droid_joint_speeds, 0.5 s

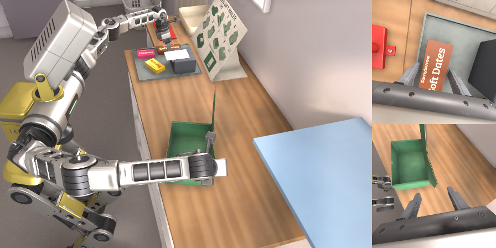R joints 119 32 -125 51 -26 75 -86, 603 -203 1002, 17 59 -79, 98 0 21, 65. L joints 111 80 -122 37 -73 74 -27, 353 743 829, 21 7 -97, 32 -95 0, 72. Torso joints 280. Base. Camera 567 -842 1817, -5 71 -70, 100 9 2

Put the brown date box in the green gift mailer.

[0.00, 0.00, 0.00, 0.00, 0.00, 0.00, 0.00, 0.41, 0.00, 0.00, 0.00, 0.00, 0.00, 0.00, 0.00, 0.40, 0.000, 0.000, 0.000, 0.000]
